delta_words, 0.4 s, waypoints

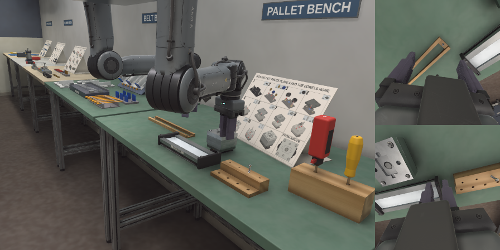R 143 305 917, 0 100 0, 52 0 -85, 22. L 21 300 1191, 0 100 0, -36 0 -93, 92. Base. Camera 408, 1 29 96, 100 -4 0

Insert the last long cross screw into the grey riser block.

R right 52 down 12 near 143 cw 24 L right 0 B500500500
